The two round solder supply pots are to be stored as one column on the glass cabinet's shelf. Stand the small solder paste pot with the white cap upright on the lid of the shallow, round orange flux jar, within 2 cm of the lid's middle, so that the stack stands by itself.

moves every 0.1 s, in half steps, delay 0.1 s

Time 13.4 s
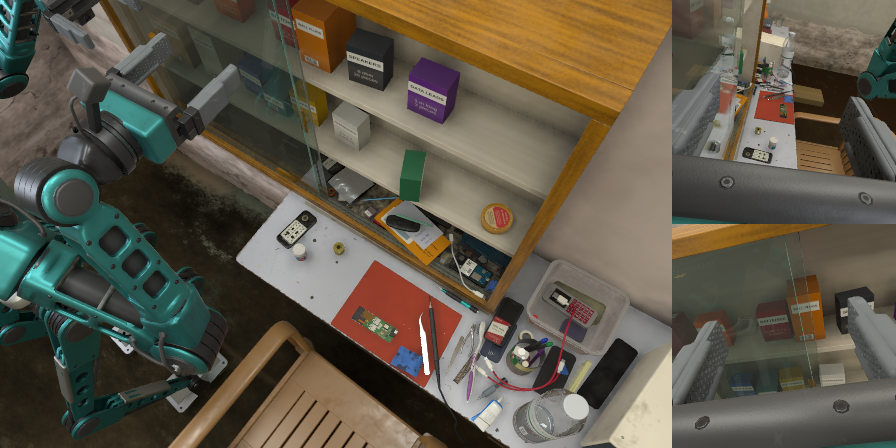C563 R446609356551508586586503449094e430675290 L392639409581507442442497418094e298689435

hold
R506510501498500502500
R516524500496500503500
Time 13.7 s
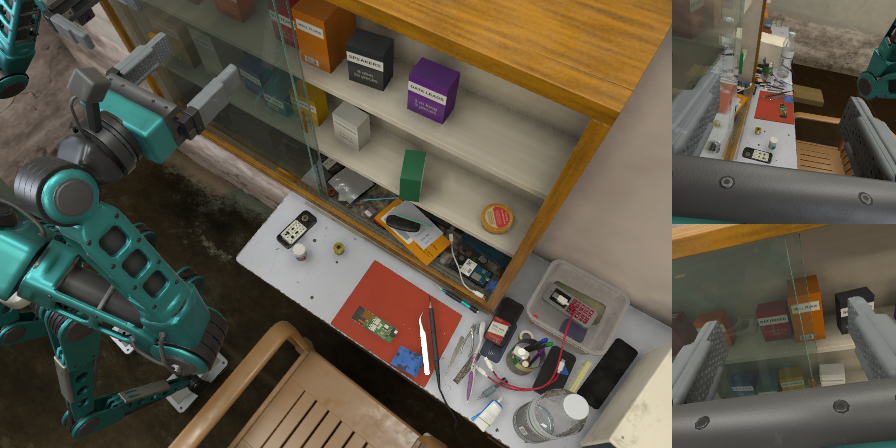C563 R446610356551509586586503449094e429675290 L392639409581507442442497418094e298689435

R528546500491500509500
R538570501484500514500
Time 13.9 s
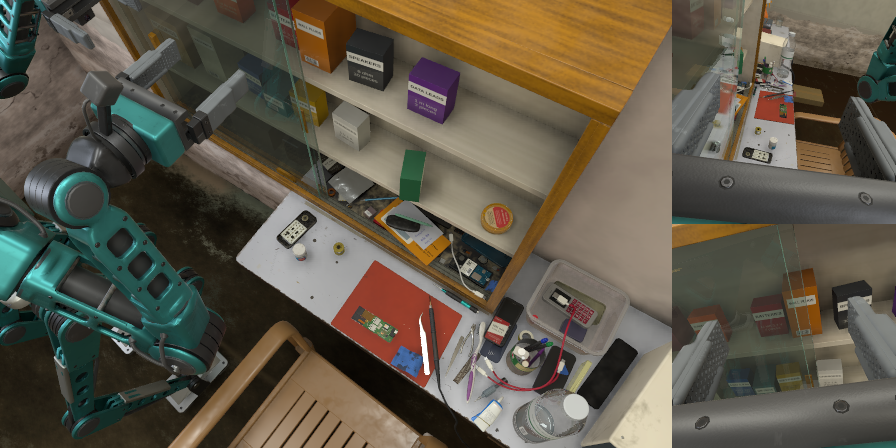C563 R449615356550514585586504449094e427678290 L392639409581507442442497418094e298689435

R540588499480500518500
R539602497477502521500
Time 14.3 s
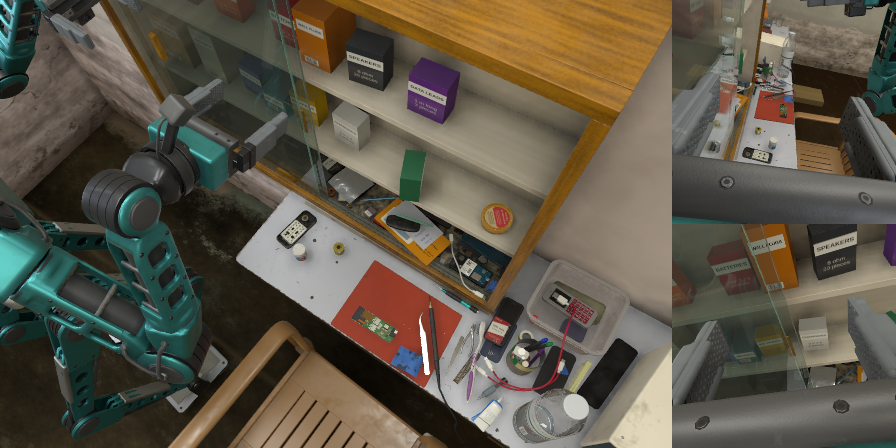C563 R458636355548535581584508447094e419686287 L392639409581507442442497418094e298689435

R517610490474504517500
R511610489476506515500
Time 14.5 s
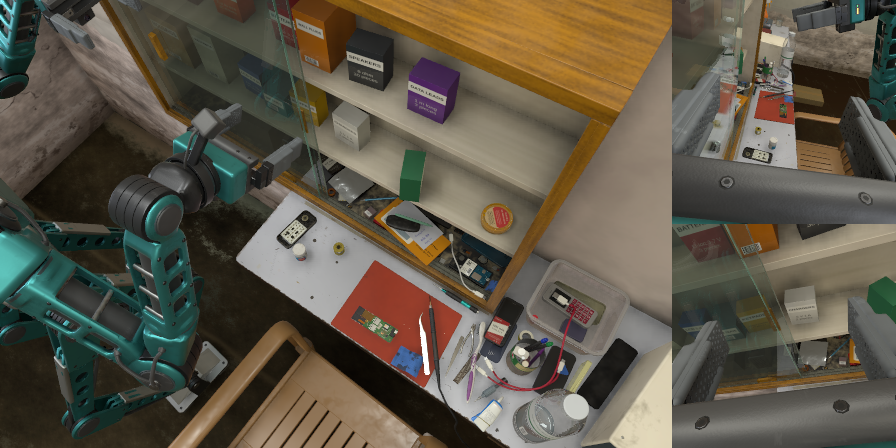C563 R460649354546546576583508445094e414689285 L392639409581507442442497418094e298689435

R505610489480508512500
R500610488483508510464e435536490
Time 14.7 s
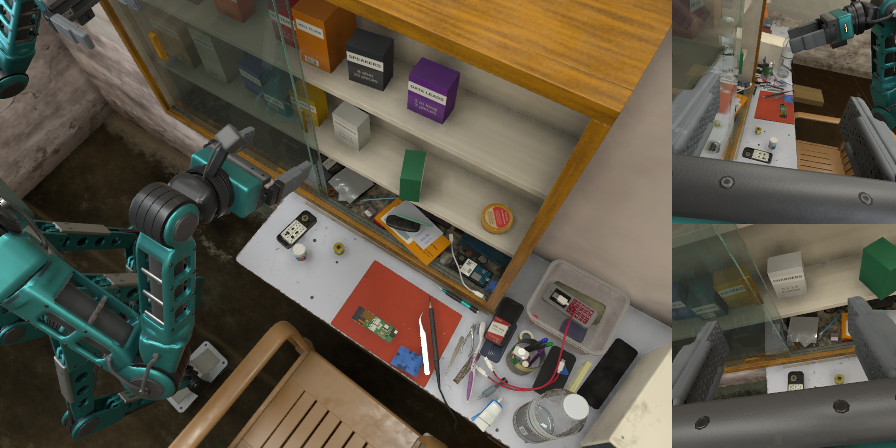C563 R461661353546554571581507442094e408692282 L392639409581507442442497418094e298689435

R496608485485510506500
R492606487488512502500
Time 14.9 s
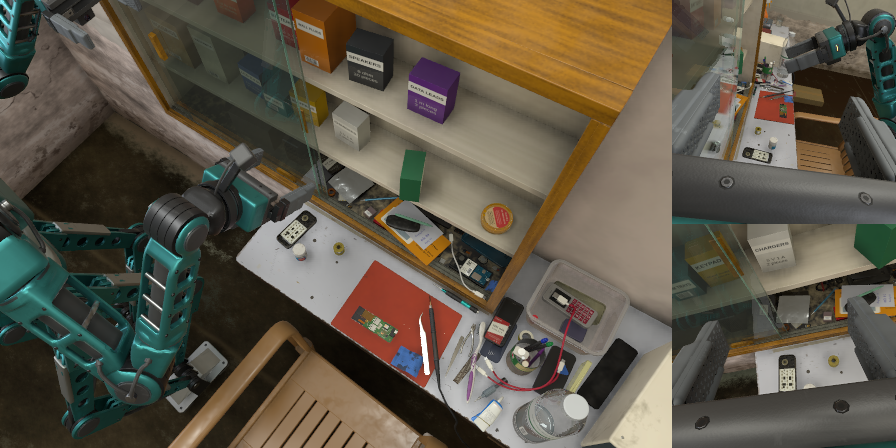C563 R460673351547559566579506439085e399696281 L392639409581507442442497418094e298689435

R486604486492514499500
R482604486497514496500
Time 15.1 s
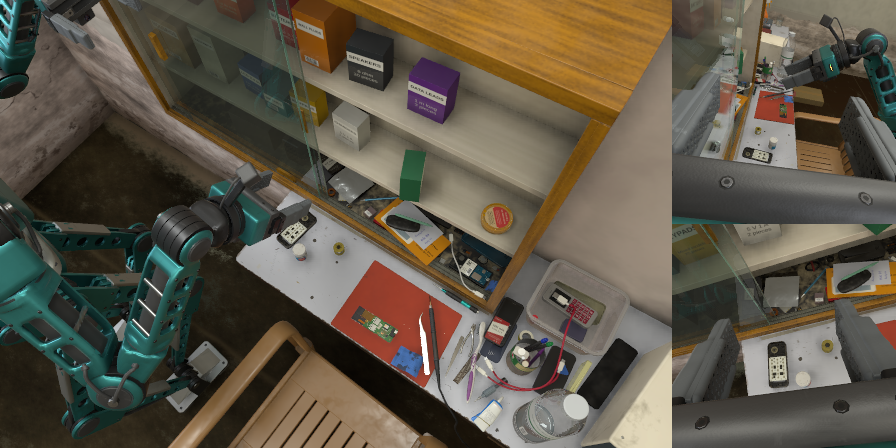C563 R459685350550561561575504434067e389700280 L392639409581507442442497418094e298689435

R480600485499516492500
R479600487503516490500
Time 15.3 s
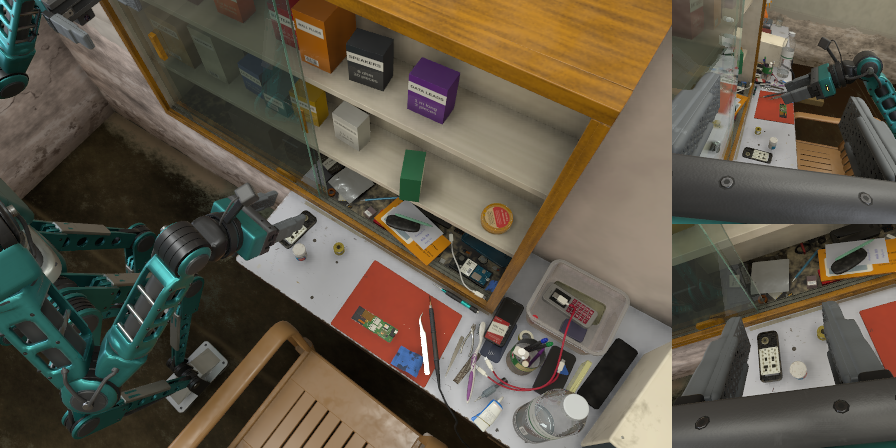C563 R457694349554560559573502431058e382701280 L392639409581507442442497418094e298689435

R477598489505516491500
R477596489507516491500
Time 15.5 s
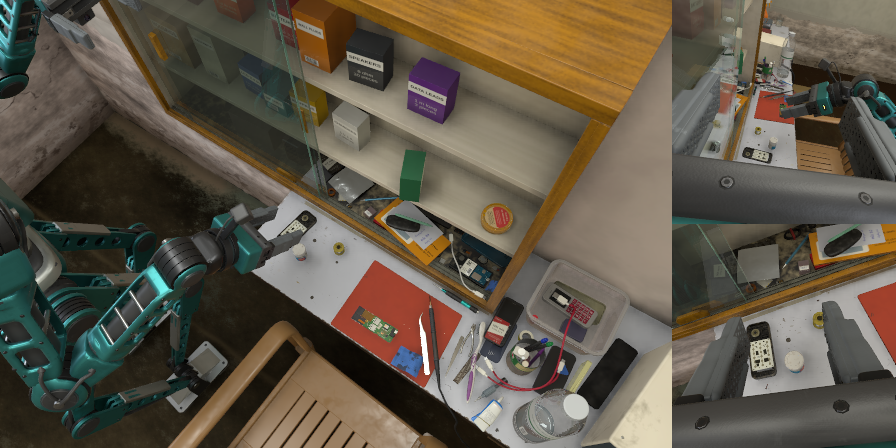C563 R454708347561556555567500426058e361702282 L392639409581507442442497418094e298689435

R479586491507514491500
R485572494507512491500
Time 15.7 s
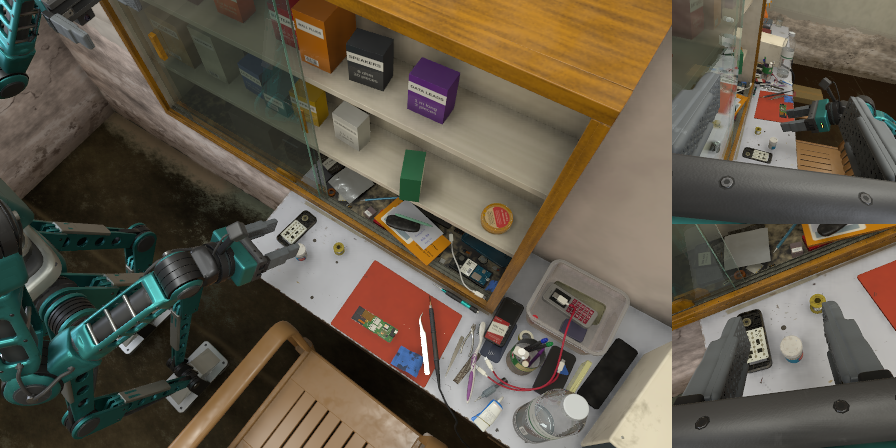C563 R452717346566553554563500422058e351701284 L392639409581507442442497418094e298689435

R492554497505508493500
R498538500502504496500
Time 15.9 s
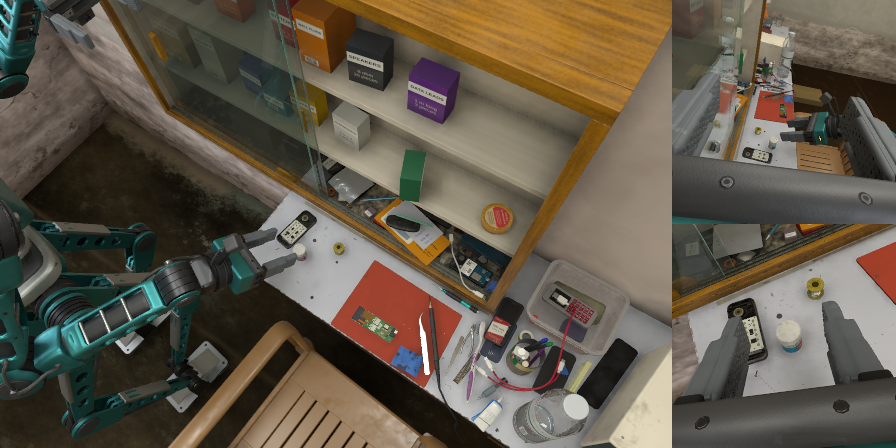C563 R451724346570549552560500420058e346700285 L392639409581507442442497418094e298689435

R502522502
hold
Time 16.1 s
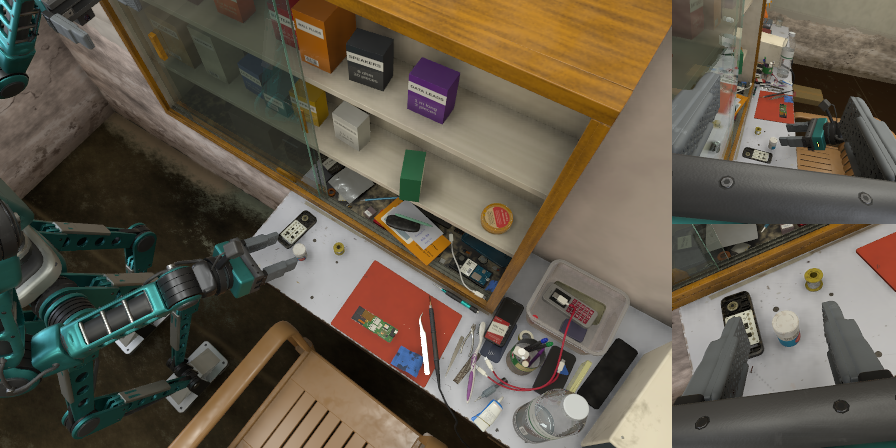C563 R451727346570549552560500420058e346700286 L392639409581507442442497418094e298689435

R500500500
hold
hold
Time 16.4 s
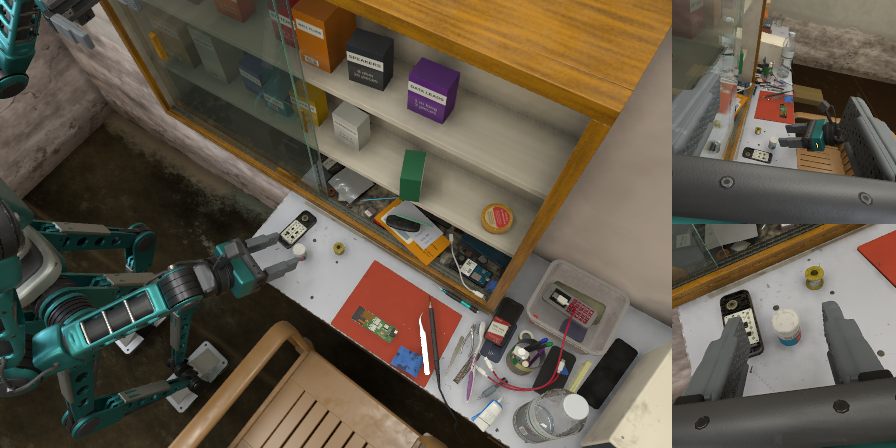C563 R451727346570549552560500420058e346700286 L392639409581507442442497418094e298689435

R505506505
R511516509
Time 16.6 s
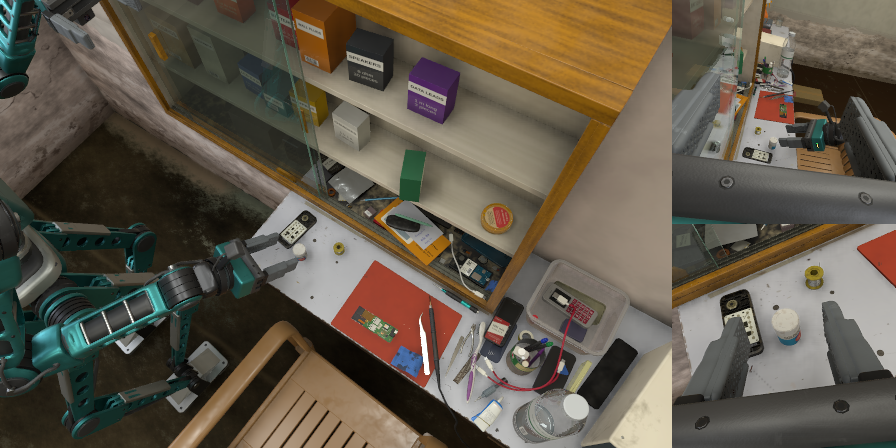C563 R451727346570549552560500420058e346701286 L392639409581507442442497418094e298689435

R516526514
R522534517
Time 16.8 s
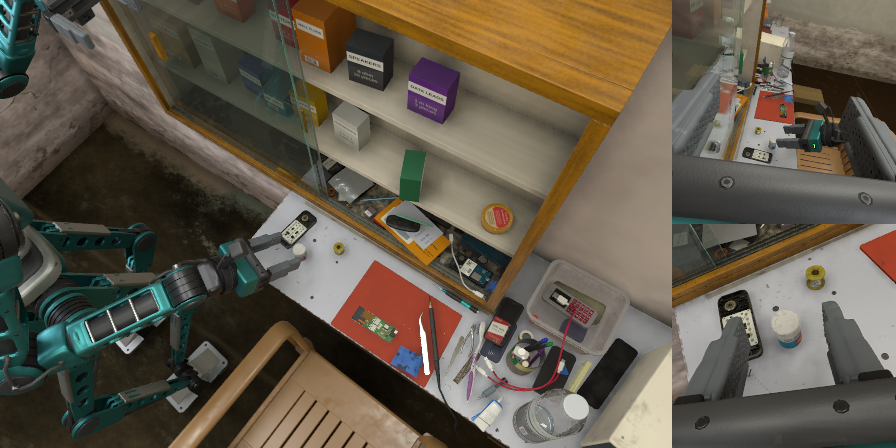C563 R453730348570549552560500420058e348702287 L392639409581507442442497418094e298689435

R522534519
R520530517502500498460
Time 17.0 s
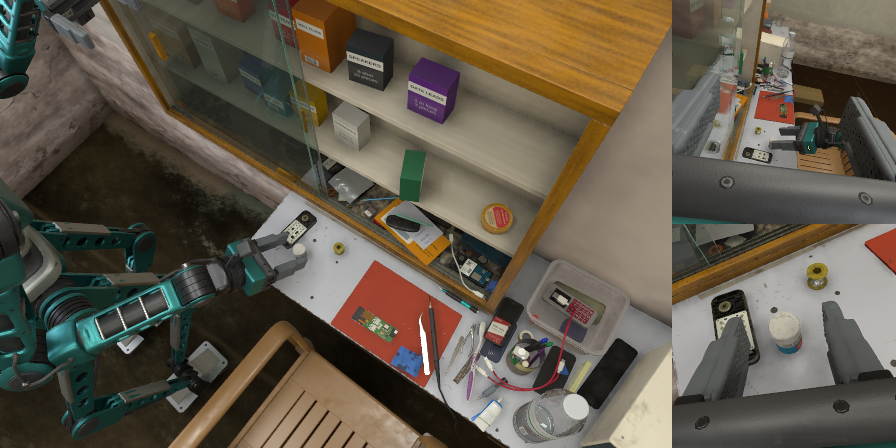C563 R455734350570549552560500420058e351703289 L392639409581507442442497418094e298689435

R515524512
R511516509500500500500
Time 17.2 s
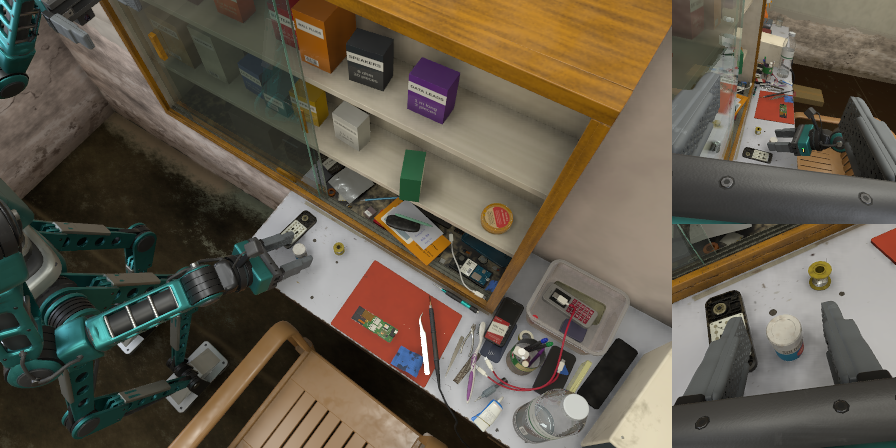C563 R457737351570548553560500420048e353704290 L392639409581507442442497418094e298689435

R507508505
hold
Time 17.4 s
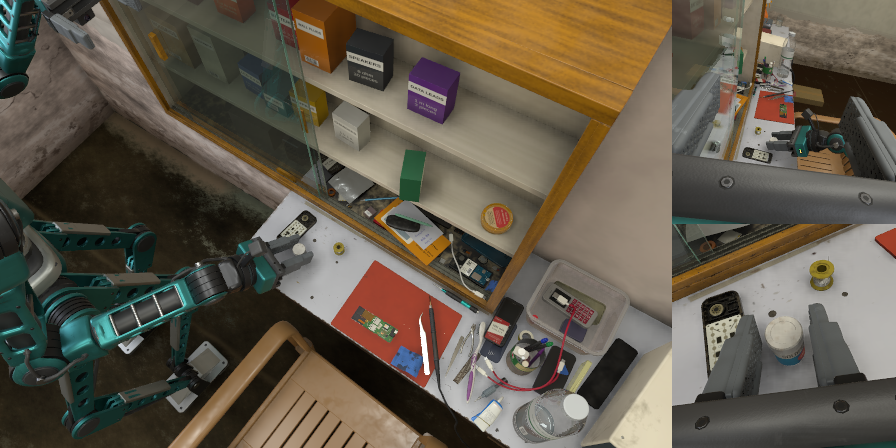C563 R458738352570548553560500420030e354704291 L392639409581507442442497418094e298689435

R500502500
hold
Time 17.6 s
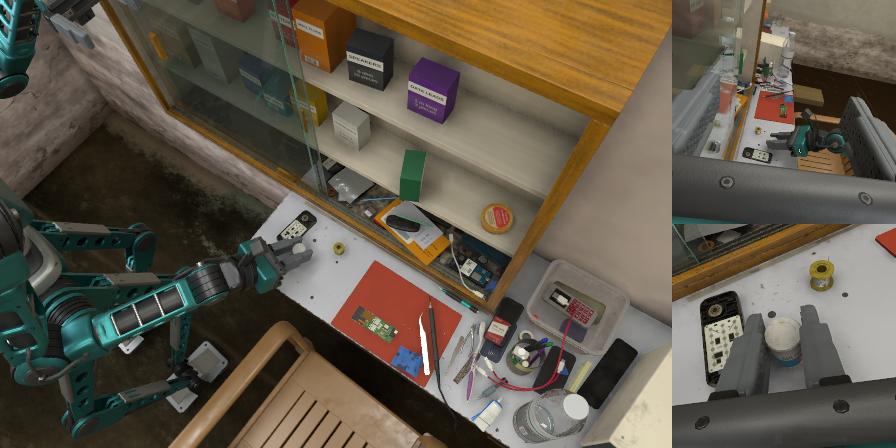C563 R458738352570548552560500420027e354705291 L392639409581507442442497418094e298689435

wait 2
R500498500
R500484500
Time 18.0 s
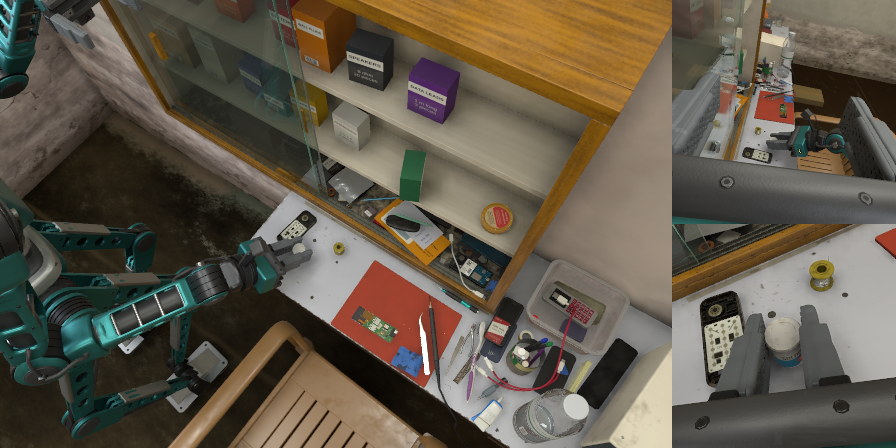C563 R458738352570548552560500420027e354705291 L392639409581507442442497418094e298689435

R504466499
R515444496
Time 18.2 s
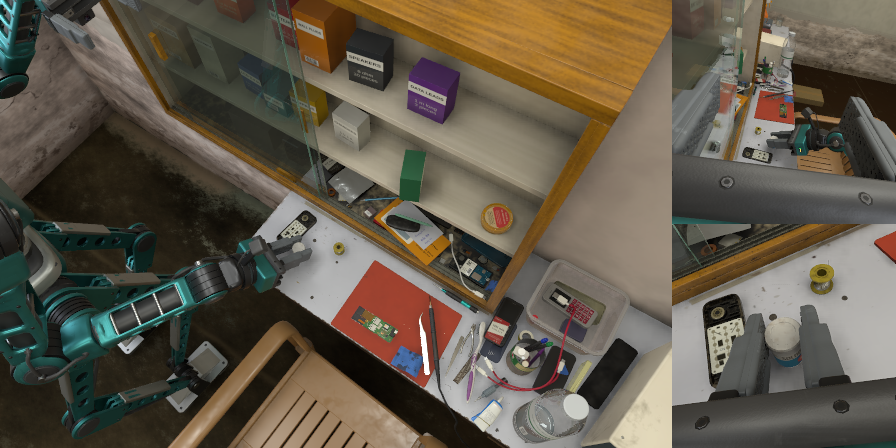C563 R458734352570548552560500420027e353705291 L392639409581507442442497418094e298689435

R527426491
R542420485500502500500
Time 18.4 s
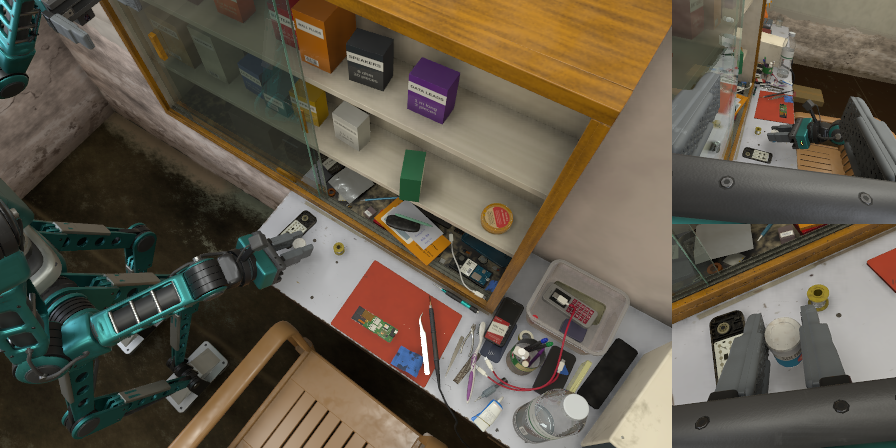C563 R461726351570548552560500420028e356705291 L392639409581507442442497418094e298689435

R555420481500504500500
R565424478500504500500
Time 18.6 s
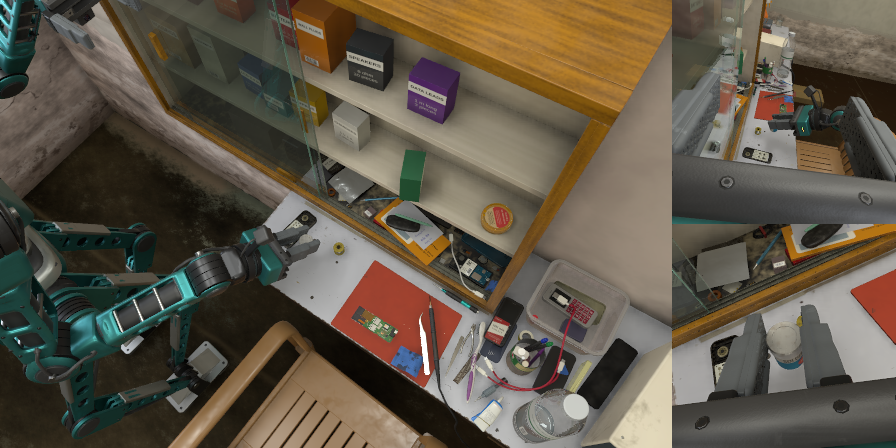C563 R465720349571548552559500419028e359706292 L392639409581507442442497418094e298689435

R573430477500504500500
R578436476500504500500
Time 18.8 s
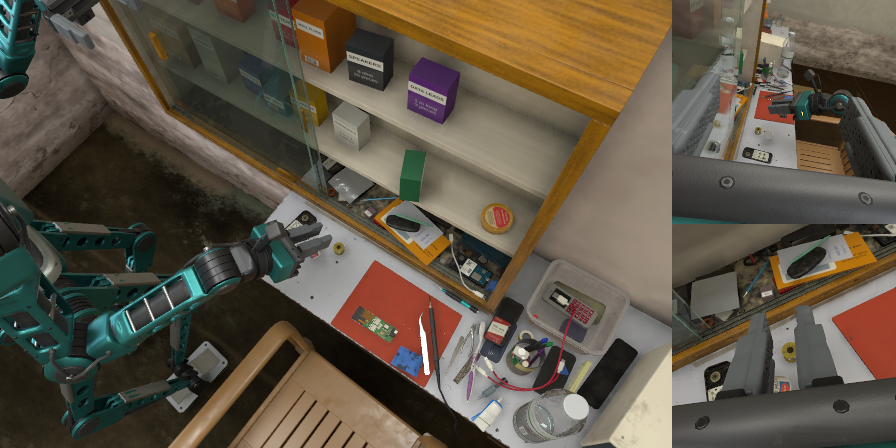C563 R475709346572548550558500418018e372707292 L392639409581507442442497418094e298689435

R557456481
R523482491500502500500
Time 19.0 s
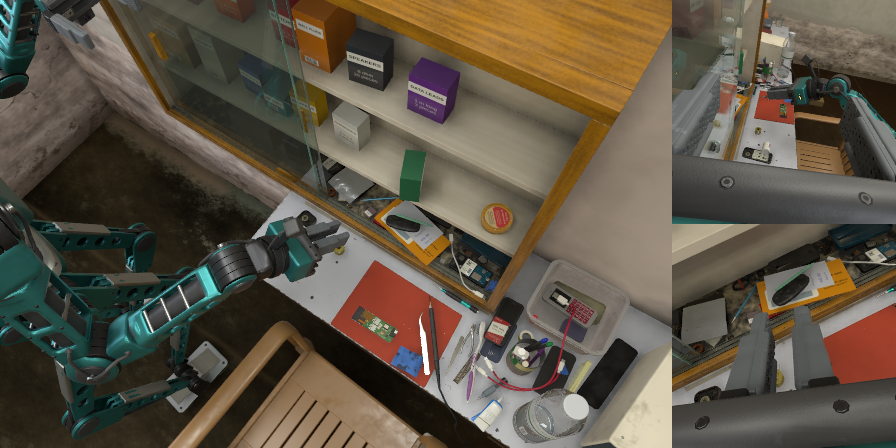C563 R482704344572548550557500418018e380706291 L392639409581507442442497418094e298689435

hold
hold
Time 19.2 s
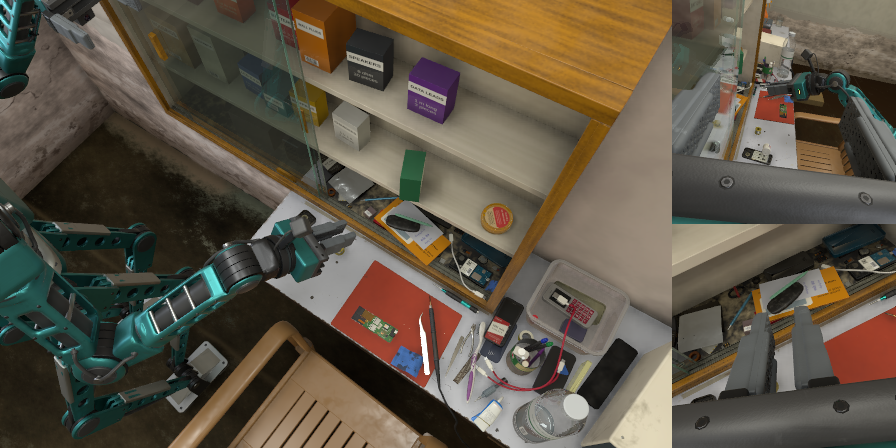C563 R483704344572549549556500417018e380706291 L392639409581507442442497418094e298689435

R491510507500498500534
R484518516496498499500
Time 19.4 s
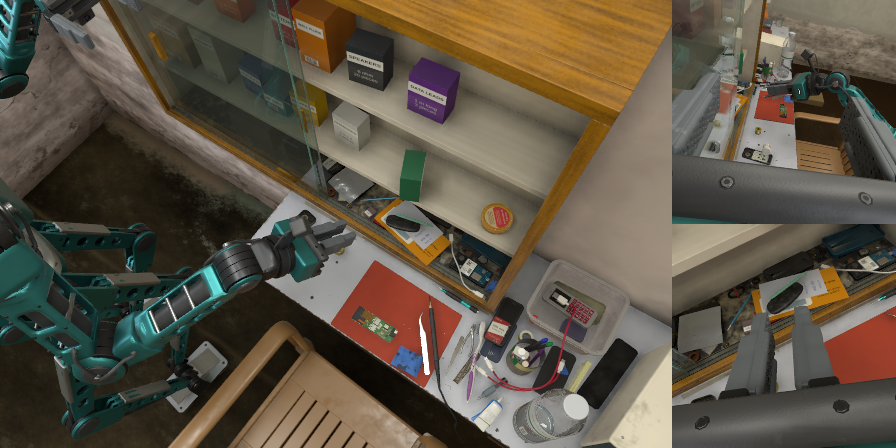C563 R482704344572549550557500418019e379706291 L392639409581507442442497418094e298689435

R480522518488492500500
R480522516480484499500
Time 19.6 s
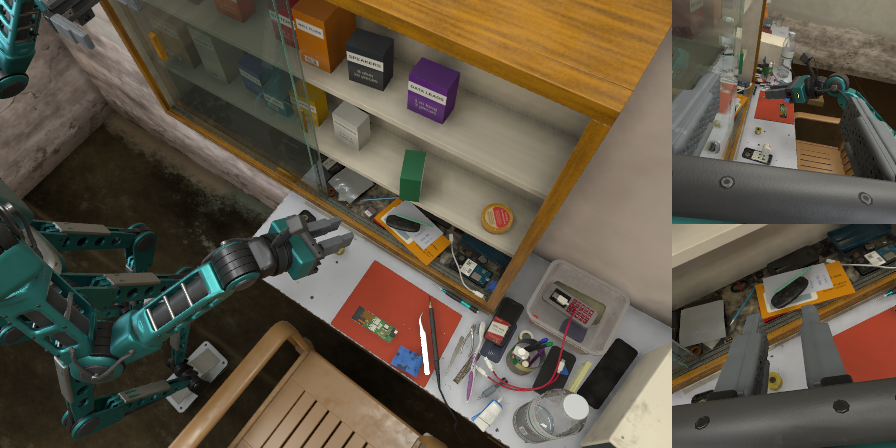C563 R480707346571551549559497419037e378706291 L392639409581507442442497418094e298689435

R480520514474480499500
R480518516472480500500
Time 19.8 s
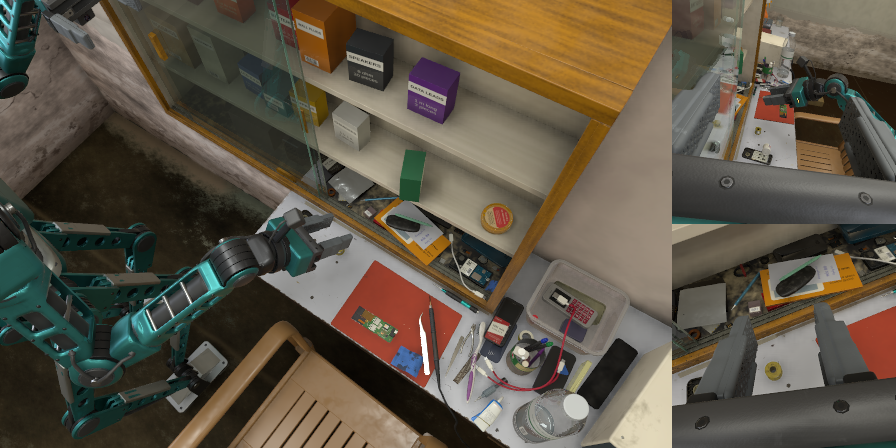C563 R478709348567555550565489425052e380705289 L392639409581507442442497418094e298689435

R480516514471478502500
R480516512471478502500
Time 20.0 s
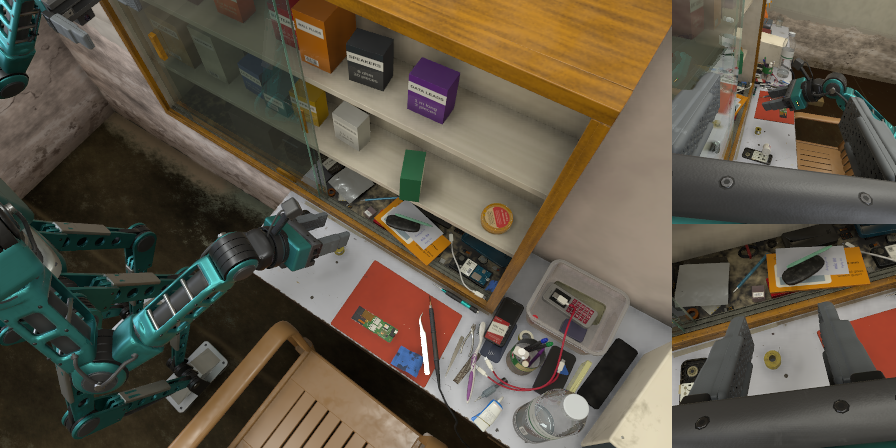C563 R475711349563561548571481432052e383704286 L392639409581507442442497418094e298689435

R480514512472476500500
R482514512471476502500
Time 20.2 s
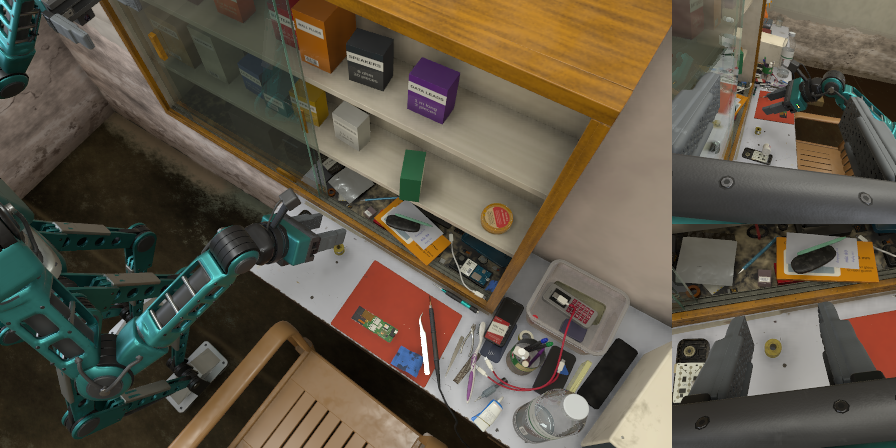C563 R474712350560565547575476438052e384703285 L392639409581507442442497418094e298689435

R483512510473476503500
R483512510473476503500
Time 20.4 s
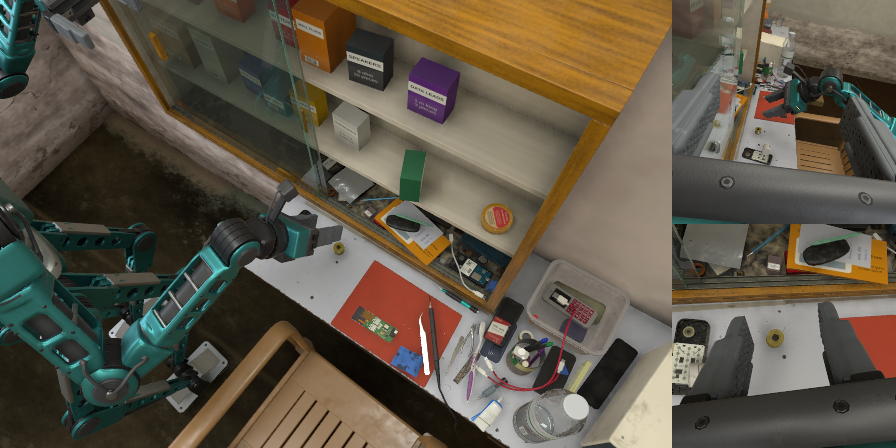C563 R471714352554572544582469451052e390700282 L392639409581507442442497418094e298689435

R483512510473476505500
R483510510473476505500
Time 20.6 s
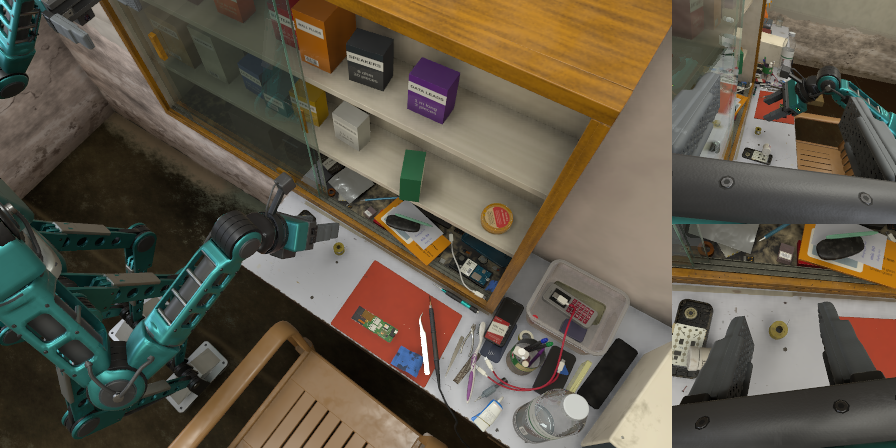C563 R469715353549577541586466462052e394698281 L392639409581507442442497418094e298689435

R483510508475476505500
R483510506475476505500
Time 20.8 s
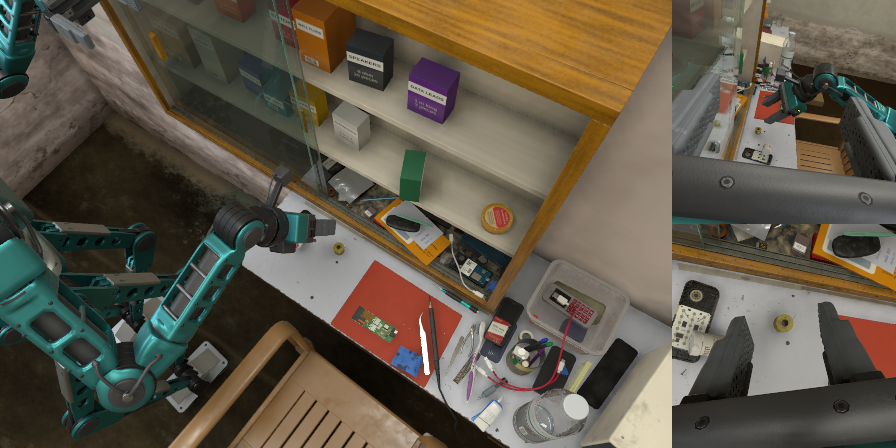C563 R467717354544582538590464474052e399696280 L392639409581507442442497418094e298689435

R483508508475474505500
R483506508475474505500
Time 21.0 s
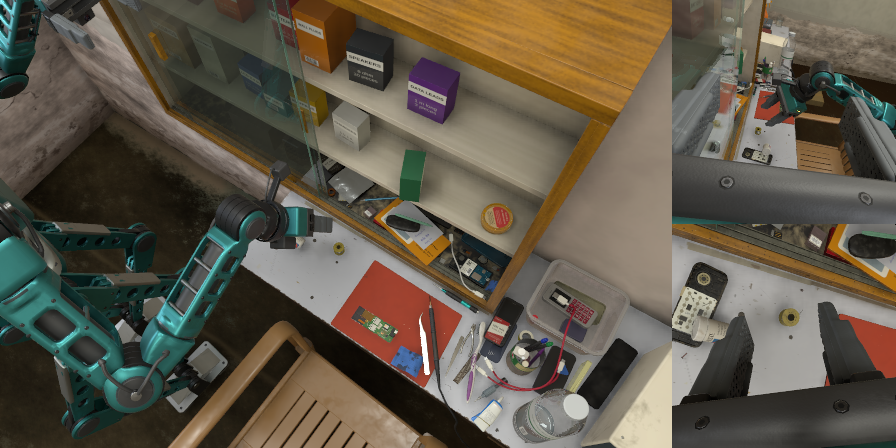C563 R465718355539586533592464487052e403694280 L392639409581507442442497418094e298689435

R485506506475474505500e535486511
R485508506475474505500
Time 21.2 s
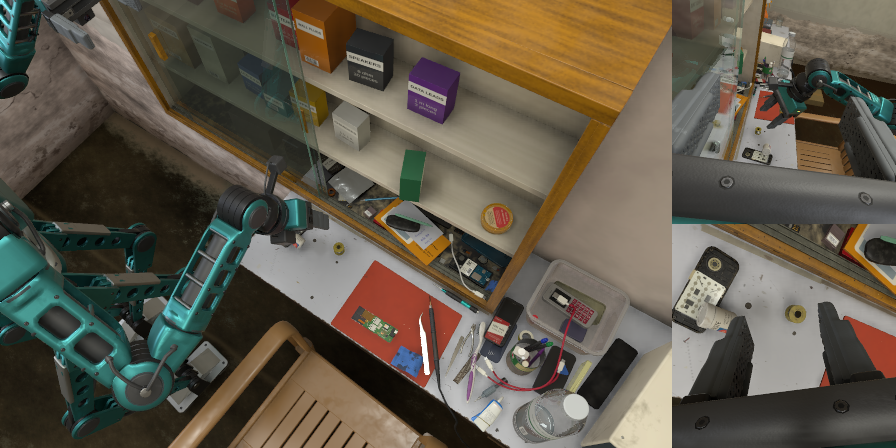C563 R464718355534590529594465499052e407692281 L392639409581507442442497418094e298689435

R483508506477474505500
R483506506477474505500
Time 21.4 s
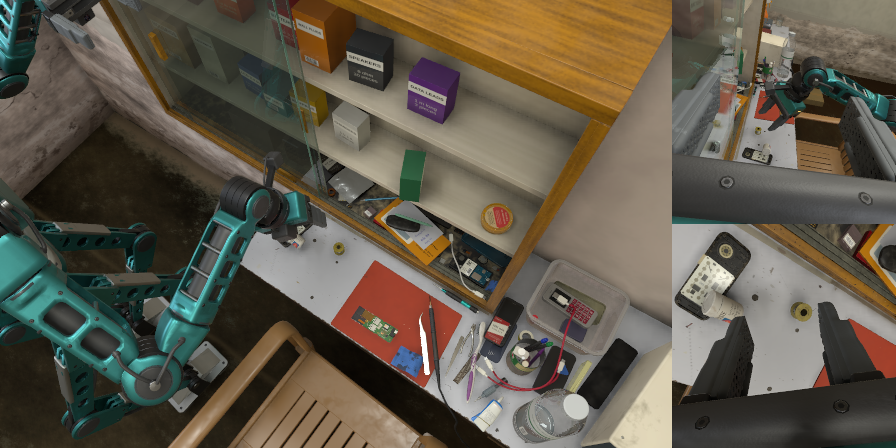C563 R462719356530593523594467512052e411690282 L392639409581507442442497418094e298689435

R483506506477472505500
R485506506477472505500e535476513
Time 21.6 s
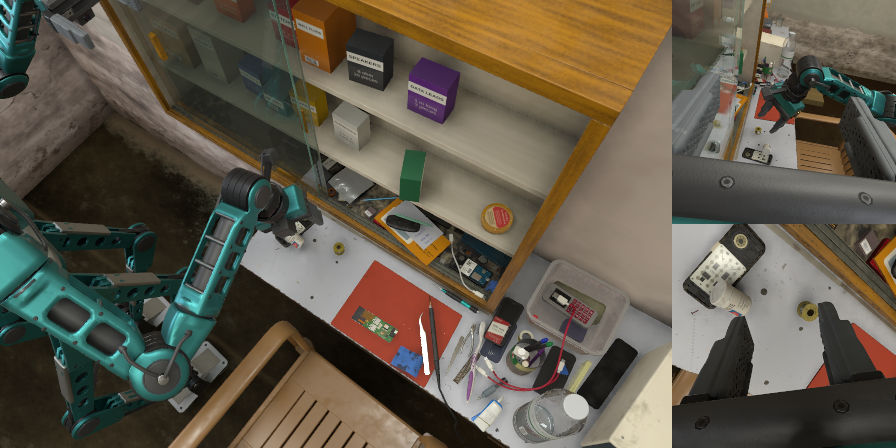C563 R460720356527594519593469522052e413689283 L392639409581507442442497418094e298689435

R485506506477474505500e539470509
R483504506477472505500e534474514
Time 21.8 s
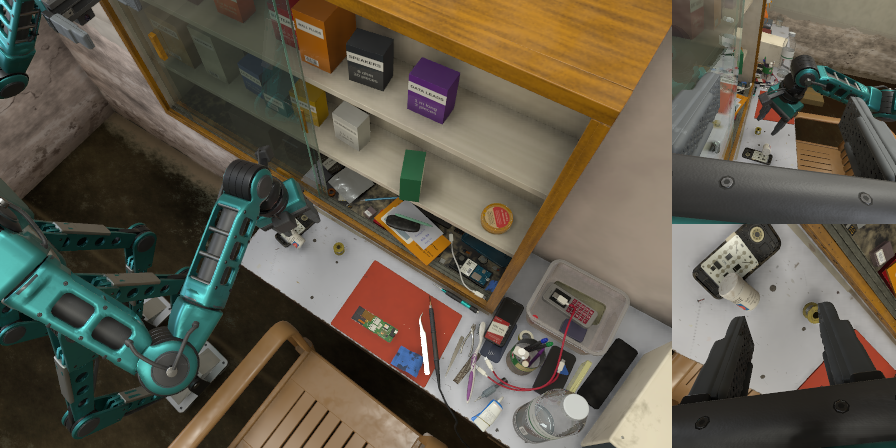C563 R458721357522597512590475537052e419685285 L392639409581507442442497418094e298689435

R483504506477472503500e530478516
R485506506479472503500e532474516
